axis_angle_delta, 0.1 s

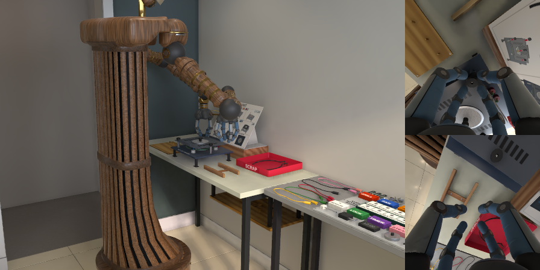R 450 -265 188, 0 0 -100, 94 -35 0, 43, tips 0 -32 179, 32 0 179, 0 31 179, -32 0 179. L 571 118 137, 0 0 -100, 99 13 0, 39, tips 0 29 179, 29 0 178, 0 -30 179, -30 0 179. Base. Camera -1232 -2185 789, 60 77 -22, 79 -61 0

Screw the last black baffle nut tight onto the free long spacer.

right position: 0.0 0.0 0.0; gripper: 4.4; thumb: 0.0 0.1 0.0; index: 0.0 0.0 0.0; middle: 0.0 0.0 0.0; ring: 0.0 0.0 0.0
left position: 0.0 -0.1 0.0; rotation: 0.00 0.00 1.00 24.0; gripper: 3.9; thumb: 0.0 0.0 0.0; index: 0.1 0.0 0.0; middle: 0.0 0.1 0.0; ring: 0.0 0.0 0.0
